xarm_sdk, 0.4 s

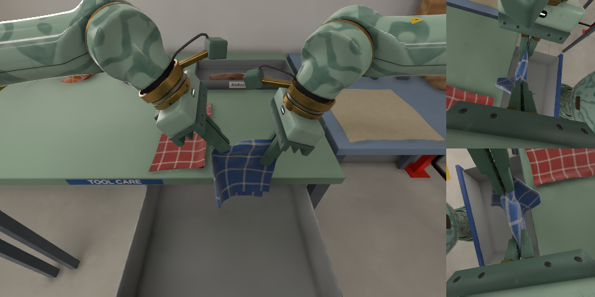R 454 -82 983, 0 30 -95, 100 2 1, 4. L 450 3 1023, 1 -56 -83, -100 -2 0, 3. Base. Head 0 46. Camera 185 0 1284, 69 0 -72, 0 -100 0
right.set_servo_cartesian([454.1, -82.3, 982.9, 179.5, -17.6, 91.2])
right.set_gripper_position(34)
left.set_servo_cartesian([449.8, 3.3, 1023.0, -179.7, -33.9, -89.1])
left.set_gripper_position(22)
base.move(0.0, 0.0, 0.0)
head.move(0.0, 46.0)

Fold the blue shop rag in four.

right.set_servo_cartesian([454.3, -82.3, 983.0, 179.6, -17.8, 91.3])
right.set_gripper_position(0)
left.set_servo_cartesian([450.1, 3.2, 1023.2, -179.8, -33.8, -89.0])
left.set_gripper_position(0)
base.move(0.2, 0.0, 0.0)
head.move(-0.4, 47.6)
